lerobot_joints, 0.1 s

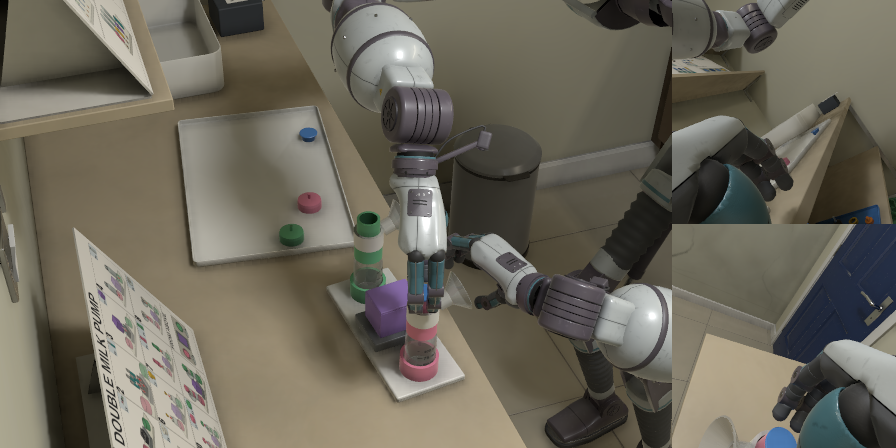R joints 119 23 -91 99 77 -55 26, 720 161 186, -1 1 -100, 58 82 0, 44, tips 21 26 153, 34 90 155, 9 90 155. L joints 34 25 -8 119 89 -73 -52, 554 59 41, 9 -57 -81, -14 80 -58, 62, tips 22 -16 153, 34 -99 155, 9 -99 155. Torso joints 439. Base. Camera 1371 1058 1213, -38 -67 -64, -87 50 -1
{"right_j1.pos": 118.5, "right_j2.pos": 23.1, "right_j3.pos": -90.8, "right_j4.pos": 98.6, "right_j5.pos": 76.5, "right_j6.pos": -55.0, "right_j7.pos": 25.8, "right_grip.pos": 37, "right_thumb_x.pos": 21.1, "right_thumb_y.pos": 25.5, "right_thumb_z.pos": 153.4, "right_index_x.pos": 33.8, "right_index_y.pos": 90.4, "right_index_z.pos": 155.1, "right_middle_x.pos": 9.0, "right_middle_y.pos": 90.3, "right_middle_z.pos": 154.6, "left_j1.pos": 33.8, "left_j2.pos": 25.5, "left_j3.pos": -8.4, "left_j4.pos": 118.6, "left_j5.pos": 88.7, "left_j6.pos": -73.3, "left_j7.pos": -51.8, "left_grip.pos": 52, "left_thumb_x.pos": 21.7, "left_thumb_y.pos": -16.3, "left_thumb_z.pos": 153.4, "left_index_x.pos": 33.9, "left_index_y.pos": -98.8, "left_index_z.pos": 154.7, "left_middle_x.pos": 8.9, "left_middle_y.pos": -99.5, "left_middle_z.pos": 154.7, "t1.pos": 438.6, "forward.pos": 0.0, "left.pos": 0.0, "turn_left.pos": 0.0}

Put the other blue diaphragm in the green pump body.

{"right_j1.pos": 120.1, "right_j2.pos": 23.1, "right_j3.pos": -90.3, "right_j4.pos": 98.6, "right_j5.pos": 78.1, "right_j6.pos": -55.8, "right_j7.pos": 25.6, "right_grip.pos": 37, "right_thumb_x.pos": 21.3, "right_thumb_y.pos": 25.1, "right_thumb_z.pos": 153.4, "right_index_x.pos": 33.8, "right_index_y.pos": 90.5, "right_index_z.pos": 155.0, "right_middle_x.pos": 8.9, "right_middle_y.pos": 89.9, "right_middle_z.pos": 154.5, "left_j1.pos": 33.9, "left_j2.pos": 25.5, "left_j3.pos": -8.4, "left_j4.pos": 118.8, "left_j5.pos": 88.7, "left_j6.pos": -73.4, "left_j7.pos": -51.7, "left_grip.pos": 52, "left_thumb_x.pos": 21.6, "left_thumb_y.pos": -15.7, "left_thumb_z.pos": 153.4, "left_index_x.pos": 33.9, "left_index_y.pos": -98.9, "left_index_z.pos": 154.7, "left_middle_x.pos": 8.9, "left_middle_y.pos": -99.9, "left_middle_z.pos": 154.7, "t1.pos": 437.4, "forward.pos": -0.1, "left.pos": 0.0, "turn_left.pos": 0.0}
